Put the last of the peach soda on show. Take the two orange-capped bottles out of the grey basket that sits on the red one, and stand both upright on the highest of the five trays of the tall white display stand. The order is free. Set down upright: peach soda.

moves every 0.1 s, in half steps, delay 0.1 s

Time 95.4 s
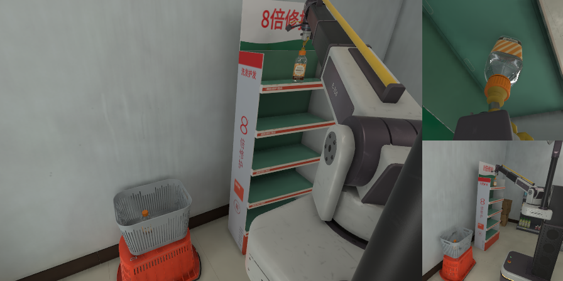C525 R618512559503597522508522403000e612472525

R501498498
R501504498
R500508500
R500510500
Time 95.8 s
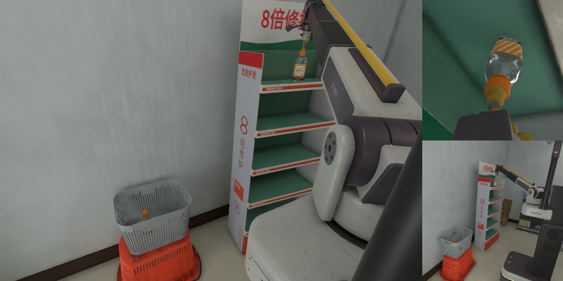C525 R618513559503597522508522403000e612473525

R500510500
R500496500
R499496502
hold
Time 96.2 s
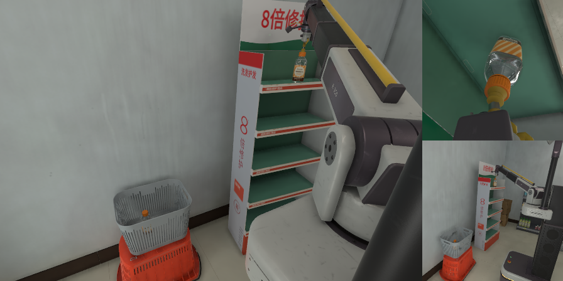C525 R618513559503597522508522403000e612474525

hold
hold
hold
R501500498500500500530
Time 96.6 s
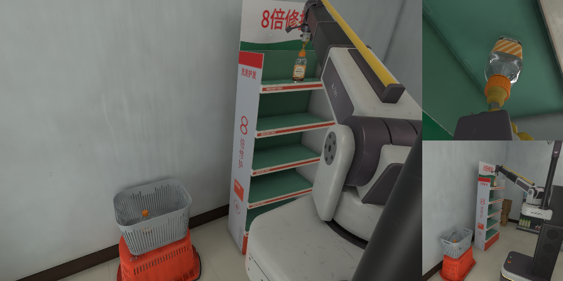C525 R618513559503597522508522403000e612474525

hold
hold
hold
hold
